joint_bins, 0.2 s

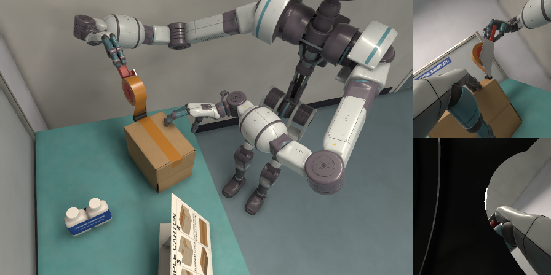R joints 24 54 18 75 142 -97 -68, 533 -552 363, 20 82 -53, 16 51 85, 16, tips 20 42 152, 30 77 155, 5 79 155. L joints 81 13 -109 121 -12 -74 96, 479 -278 162, 46 -36 -81, -64 49 -59, 119, tips 21 14 152, 30 -129 154, 6 -130 154. Torso joints 563. Base. Camera 1120 206 1137, -54 -29 -79, -60 79 11

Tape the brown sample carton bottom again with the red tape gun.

128 114 132 122 137 127 125 2 128 128 128 128 128 128 128 128 128 128 128 128 128 128 129 128 255 128 128 128 128 128 128 128 128 128 128 128 128 128
